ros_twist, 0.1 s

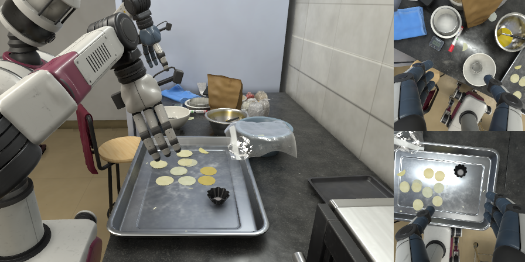R 547 -200 182, 35 5 -93, 14 -99 0, 99, tips 0 -59 145, 23 58 146, 0 57 147, -23 58 147. L 502 372 235, 29 13 -95, 40 -92 0, 99, tips 0 59 145, 23 -58 147, 0 -58 146, -23 -58 147. Camera 600 -813 460, 3 92 -40, 100 -4 0

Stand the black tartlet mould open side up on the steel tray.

right_twist: {linear: {x: -0.005, y: 0.003, z: 0.003}, angular: {x: 0.00, y: 0.00, z: 0.00}}
right_gripper: {position: 0.100}
right_thumb: {thumb_x: 0.000, thumb_y: 0.000, thumb_z: 0.000}
right_index: {index_x: 0.000, index_y: 0.000, index_z: 0.000}
right_middle: {middle_x: 0.000, middle_y: 0.000, middle_z: 0.000}
right_ring: {ring_x: 0.000, ring_y: 0.000, ring_z: 0.000}
left_twist: {linear: {x: 0.000, y: 0.001, z: 0.000}, angular: {x: 0.00, y: 0.00, z: 0.00}}
left_gripper: {position: 0.100}
left_thumb: {thumb_x: 0.000, thumb_y: 0.000, thumb_z: 0.000}
left_index: {index_x: 0.000, index_y: 0.000, index_z: 0.000}
left_middle: {middle_x: 0.000, middle_y: 0.000, middle_z: 0.000}
left_ring: {ring_x: 0.000, ring_y: 0.000, ring_z: 0.000}
